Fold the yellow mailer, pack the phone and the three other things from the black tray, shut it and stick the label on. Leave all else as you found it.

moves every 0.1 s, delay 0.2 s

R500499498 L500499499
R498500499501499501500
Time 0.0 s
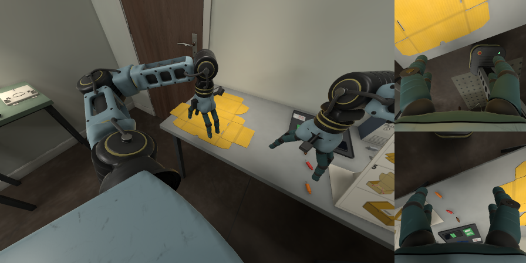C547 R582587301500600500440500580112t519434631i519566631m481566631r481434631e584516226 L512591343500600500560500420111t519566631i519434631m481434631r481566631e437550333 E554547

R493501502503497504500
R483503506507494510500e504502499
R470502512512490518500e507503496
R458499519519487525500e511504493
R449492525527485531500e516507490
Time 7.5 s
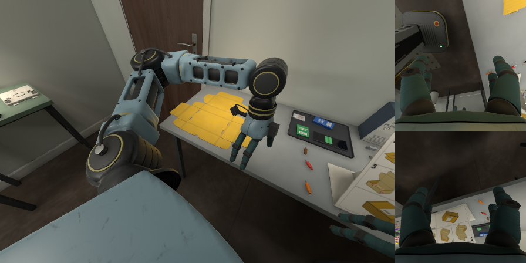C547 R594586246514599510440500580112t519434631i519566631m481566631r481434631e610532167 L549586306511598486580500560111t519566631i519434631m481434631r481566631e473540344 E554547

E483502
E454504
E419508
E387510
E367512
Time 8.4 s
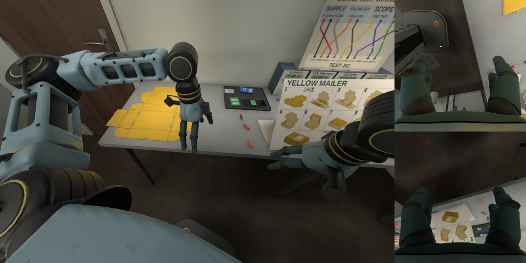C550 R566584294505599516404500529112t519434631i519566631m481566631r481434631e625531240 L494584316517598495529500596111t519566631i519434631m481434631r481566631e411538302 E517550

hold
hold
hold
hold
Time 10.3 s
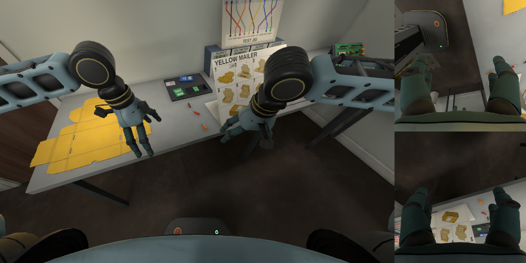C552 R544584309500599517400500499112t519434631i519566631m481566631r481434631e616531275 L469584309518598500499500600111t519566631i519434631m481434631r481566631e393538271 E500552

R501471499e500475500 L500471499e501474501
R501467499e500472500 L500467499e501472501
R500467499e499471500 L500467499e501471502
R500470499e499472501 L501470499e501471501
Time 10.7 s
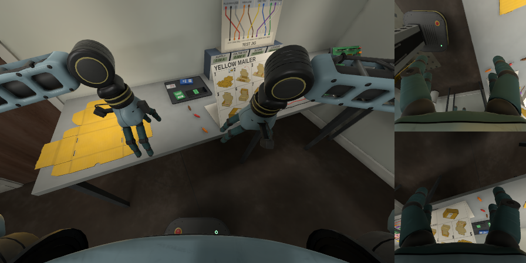C552 R544583309500599517400500499112t519434631i519566631m481566631r481434631e616531275 L468583309518598500499500600111t519566631i519434631m481434631r481566631e393538271 E500552

R500476499e499473501 L501476499e501473501
R500485499e500480501 L500485499e500480501
L500493499
hold
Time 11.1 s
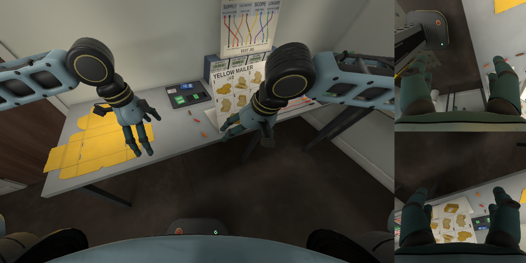C552 R544584309500599517400500499112t519434631i519566631m481566631r481434631e616532275 L469584309518598500499500600111t519566631i519434631m481434631r481566631e393538271 E500552

hold
hold
B501503502
B504512508
B509523515
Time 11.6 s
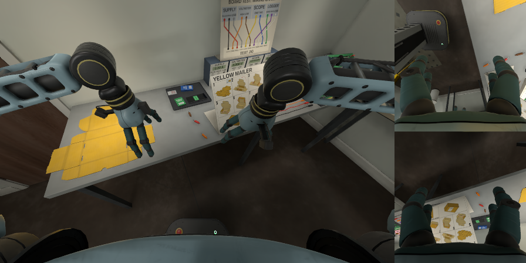C552 R544584309500599517400500499112t519434631i519566631m481566631r481434631e616531275 L469584309518598500499500600111t519566631i519434631m481434631r481566631e392538271 E500552

B513534522
B516543528
B519552534
B521558538
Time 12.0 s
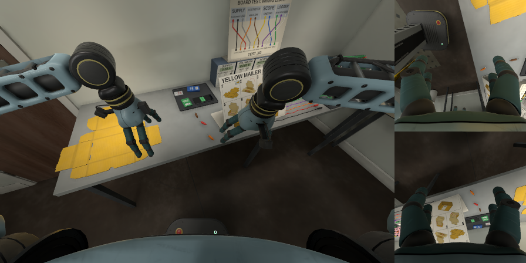C552 R543584309500599517400500499112t519434631i519566631m481566631r481434631e615531276 L468584309517598500499500600111t519566631i519434631m481434631r481566631e392538271 E500552

B522563541
B522565542
B523566543
B522564542
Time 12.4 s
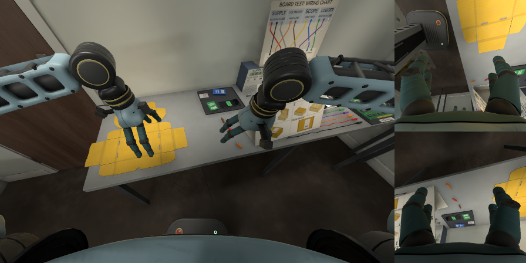C552 R544584309500599517400500499112t519434631i519566631m481566631r481434631e616531275 L469584309517598500499500600111t519566631i519434631m481434631r481566631e393538271 E500552

B521561539
B519555535
B517547531
B514538526
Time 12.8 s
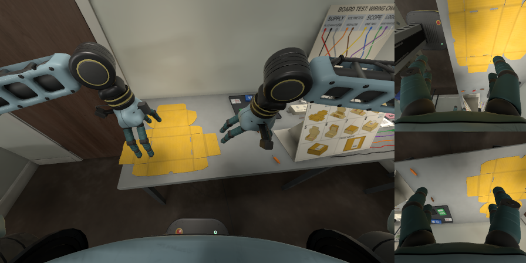C552 R544584309500599517400500499112t519434631i519566631m481566631r481434631e617531275 L469584309518598500499500600111t519566631i519434631m481434631r481566631e394538270 E500552

B511528519
B507517511
hold
hold
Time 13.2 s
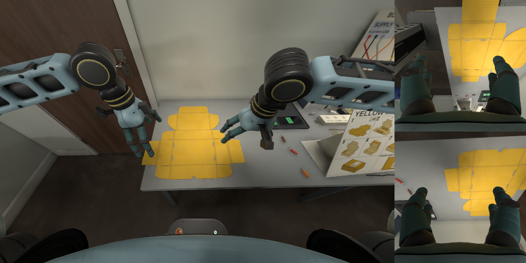C552 R544584309500599517400500500112t519434631i519566631m481566631r481434631e618531274 L469584309518598500499500600111t519566631i519434631m481434631r481566631e394538271 E500552

hold
hold
hold
hold
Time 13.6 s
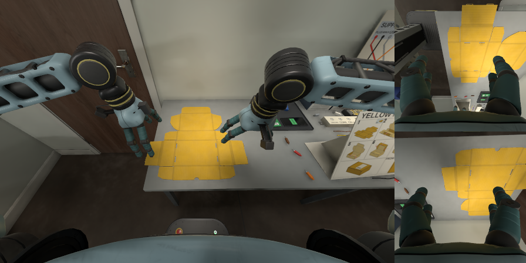C552 R544584309500599517400500499112t519434631i519566631m481566631r481434631e616531275 L468584309517598500499500600111t519566631i519434631m481434631r481566631e392538271 E500552

hold
hold
R491514513 L513518500506499502500t500498500i500502500m500502500r500498500
R480528528 L525536502513499504500t500488500i500512500m500512500r500488500
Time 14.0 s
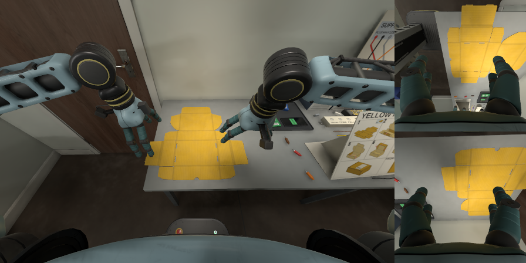C552 R544584309500599517400500499112t519434631i519566631m481566631r481434631e616531275 L469584309518598500499500600111t519566631i519434631m481434631r481566631e393538271 E500552

R472540541 L537550507517498505500t500488500
R470543545 L542553511518498504500t500489500i500511500m500511500r500489500
R470544544 L543554508517499504500t500489500i500511500m500511500r500489500e538508538
R470544543 L543555501516499504500t500489497i500511499m500511499r500489499
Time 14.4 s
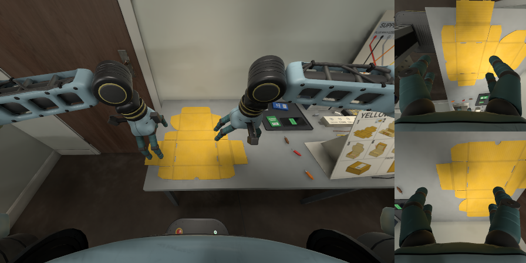C552 R537593319500599516400500500112t519434631i519566631m481566631r481434631e607534285 L477596311512598513498487599094t519555631i519444631m481444631r481556631e400540279 E500552

R470543542502499501500e460519527 L540556491516499504500t500489493i500511495m500511495r500489495
R469543543e458519524 L537557483516499503500t500486485i500511488m500511488r500489488
R469543544 L532558474516499503500t500485483i500517482m500517482r500483482
R469543544 L525555466517499504500t500493495i500509496m500509496r500491496
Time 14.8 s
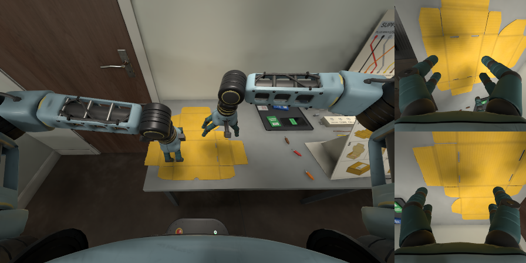C552 R527608334500599516400500499112t519434631i519566631m481566631r481434631e593541294 L490615312506595531498469595069t519542627i519456629m481456629r481544629e415545292 E500552

R469543544 L510544455517499504500t500495499i500512496m500512496r500488496
R471541541 L496530449516499504500t500498497i500504494m500504494r500496494
R479529528502499500500 L491515460511499502500t500495496i500505496m500505496r500495496
L493506477t500499496i500499495m500499495r500501495
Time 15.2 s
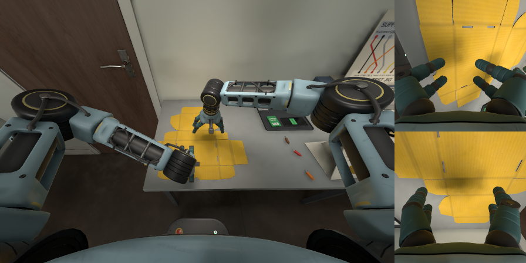C552 R515624350500599516400500499112t519434631i519566631m481566631r481434631e577550300 L496633299500586550499450586041t519529617i519471619m481471619r481529619e431556298 E500552

Lt500497498i500503498m500503498r500497498
Lt500492496i500511494m500511494r500489494
Lt500499499i500501499m500501499r500498499
Lt500503501i500497499m500497499r500503499
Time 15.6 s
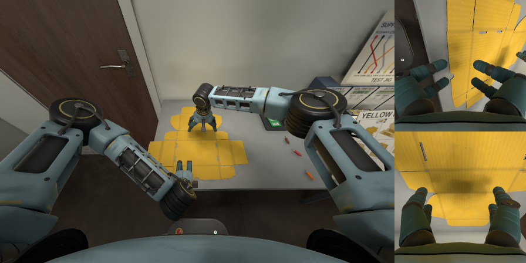C552 R513628354500599517400500498112t519434631i519566631m481566631r481434631e572553301 L495634293499584555498445584034t519525612i519475613m481475613r481525613e435559299 E500552

R500506501 L500505501504500500500
R500517504 L500513503510500500500
R500526505 L501518505513500500500
R500528506 L500517506
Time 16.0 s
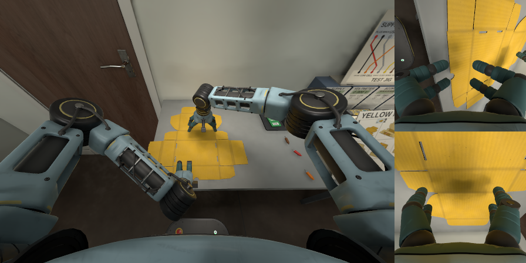C552 R513630355500599517400500498112t519434631i519566631m481566631r481434631e571555301 L495636294499582558498442582038t519528613i519473613m481472613r481527613e436561299 E500552

R500524504 L500513506
R500519501 L499510504
R500514500 L500507501
R500512499
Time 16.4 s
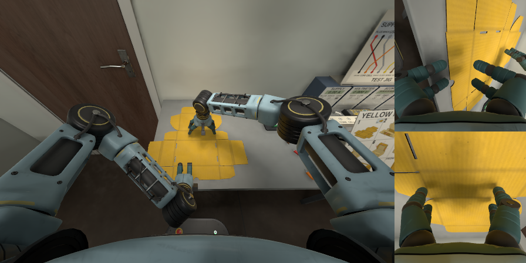C552 R512639357500599517400500498112t519434631i519566631m481566631r481434631e568560300 L495641296499577564498436577039t519528613i519472613m481472613r481528613e439564299 E500552

R500508499
hold
hold
Li500498501m500498501
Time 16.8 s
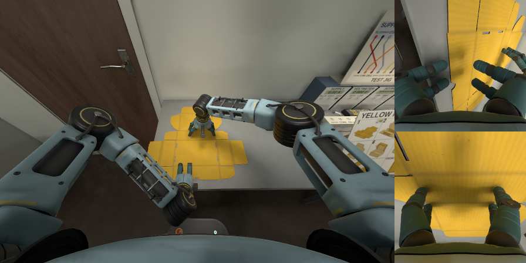C552 R512642357500598517400500498112t518433631i519567631m481566631r481434631e567562301 L495642297499577564498436577038t519528613i519473612m481473612r481528613e439565299 E500552

hold
Li500497501
R501505499 Lm500497501
R501507499t500501501e497501500
R501509499i500499501
L502500503i500496502
Rt501502500 L503500505m500497502
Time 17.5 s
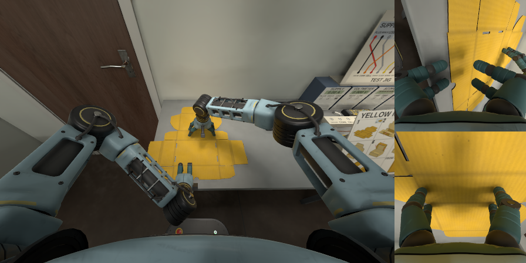C552 R512642358499599517400500498112t518433631i519567631m481566631r481434631e567562301 L495642297499577564498436577038t519528613i519473612m481473612r481528613e439565300 E500552

R500509499 L505500508
L505501509
R500509499t501502501i500498501 L505501510
Ri500497501 L504500509m500497501
